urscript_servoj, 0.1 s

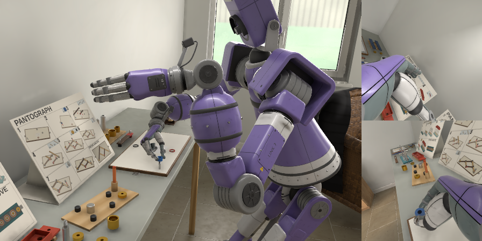R joints 29 56 -24 107 103 -54 -8, 377 -154 884, -38 60 -71, 84 54 0, 7, tips 15 32 124, 15 63 125, 7 45 63, -10 42 56. L joints 55 30 12 136 35 -89 92, 516 243 1248, 70 -66 -28, -69 -72 -2, 96, tips 15 12 123, 21 -106 124, 4 -106 125, -13 -107 122. Torso joints 458. Base. Camera 465 1065 1422, -13 -94 -30, -99 12 4
servoj([0.5133, 0.9830, -0.4181, 1.8674, 1.7958, -0.9510, -0.1341]) # right
rq_move(237) # right
set_thumb([0.015, 0.032, 0.124]) # right
set_index([0.015, 0.063, 0.125]) # right
set_middle([0.007, 0.045, 0.063]) # right
set_ring([-0.010, 0.042, 0.056]) # right
servoj([0.9630, 0.5306, 0.2064, 2.3801, 0.6081, -1.5554, 1.6099]) # left
rq_move(0) # left
set_thumb([0.015, 0.012, 0.123]) # left
set_index([0.021, -0.106, 0.124]) # left
set_middle([0.004, -0.106, 0.125]) # left
set_ring([-0.013, -0.107, 0.122]) # left
set_torso([0.458])
set_base([0.000, 0.000, 0.0000])

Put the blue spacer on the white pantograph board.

servoj([0.5115, 0.9779, -0.4201, 1.8602, 1.7947, -0.9504, -0.1415]) # right
rq_move(255) # right
set_thumb([0.016, 0.045, 0.120]) # right
set_index([0.017, 0.051, 0.121]) # right
set_ring([-0.010, 0.043, 0.056]) # right
set_base([0.000, 0.000, -0.0001])
